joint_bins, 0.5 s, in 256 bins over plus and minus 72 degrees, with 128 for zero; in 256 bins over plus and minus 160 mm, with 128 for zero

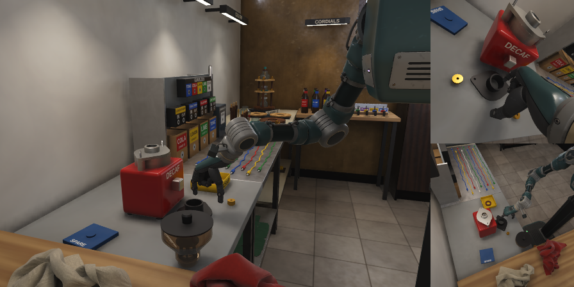R joints 17 33 -47 108 1 -80 68, 487 -119 796, 1 1 -100, 95 -30 1, 54, tips 15 0 124, 15 94 125, 6 44 74, -10 40 66, -22 39 59. Torso joints 753. Base. Camera 183 675 1167, 32 -92 -25, -94 -33 -1

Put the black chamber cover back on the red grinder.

135 114 133 114 120 109 146 144 128 128 128 128 128 128 128 128 128 128 128 128 128 128 128 128 128 128 128
